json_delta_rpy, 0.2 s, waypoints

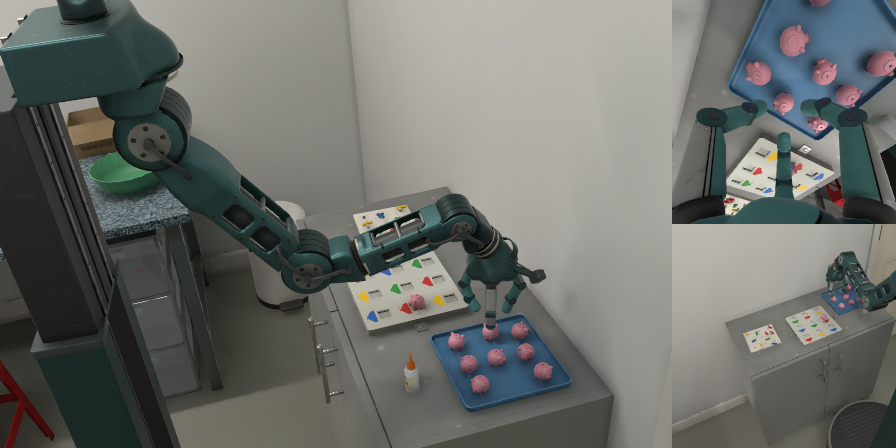R 605 -12 73, 0 0 -100, -99 -17 0, 47, tips 0 -32 153, 27 16 153, -28 16 153. Base. Camera 251 -992 943, 7 84 -53, 98 -15 -11

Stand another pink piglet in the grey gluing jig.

{"arm": {"position": {"x": -0.8, "y": -0.1, "z": -38.1}, "rotation": {"roll": 0.1, "pitch": 0.1, "yaw": 0.9}, "thumb": {"thumb_x": 0.0, "thumb_y": -0.1, "thumb_z": 0.0}, "index": {"index_x": -1.0, "index_y": -0.5, "index_z": -0.1}, "middle": {"middle_x": -0.2, "middle_y": -0.1, "middle_z": 0.0}}}
